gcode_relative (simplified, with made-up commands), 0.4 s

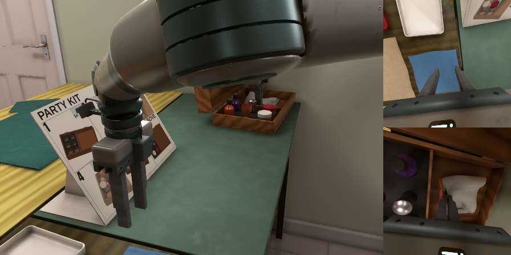R 542 -616 36, -2 -28 -96, -6 -96 28, 4. L 568 394 151, 0 0 -100, 2 -100 0, 50. Base. Camera 241 854 558, 37 -84 -39, -92 -39 -3

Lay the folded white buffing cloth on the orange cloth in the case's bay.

T1 G91 G1 X0.1 Y0.9 Z1.7 A0.0 B0.0 C0.0 S20.0
